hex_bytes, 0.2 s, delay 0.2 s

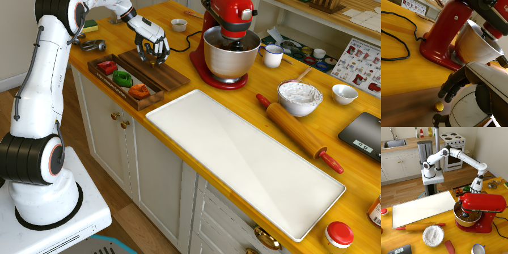R -122 684 1186, 0 100 -1, 100 0 -4, 38, tips 21 35 177, 33 94 178, 9 94 178, -14 57 94, -30 55 84. Base. Camera 1649, 4 67 74, 100 -6 0

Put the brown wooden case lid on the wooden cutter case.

80D804816800800800BDB80180F8008018328018008137FA8017FE80E80080081A800800800
